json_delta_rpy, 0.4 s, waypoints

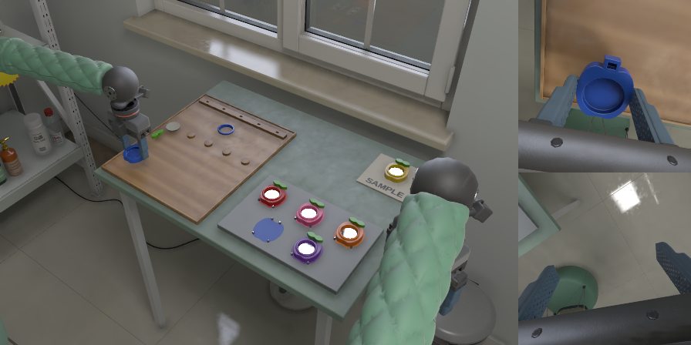R 773 -524 270, 0 0 -100, 0 -100 0, 110. L 621 300 71, 0 0 -100, 31 -95 0, 59. Camera 275 -820 995, 41 62 -67, 82 -57 -2

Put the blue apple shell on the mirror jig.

{"right": {"position": {"x": 1.8, "y": -0.3, "z": -1.5}, "rotation": {"roll": 0.1, "pitch": 0.0, "yaw": 0.0}}, "left": {"position": {"x": 34.4, "y": -89.9, "z": 17.2}, "grip": 0.50}}
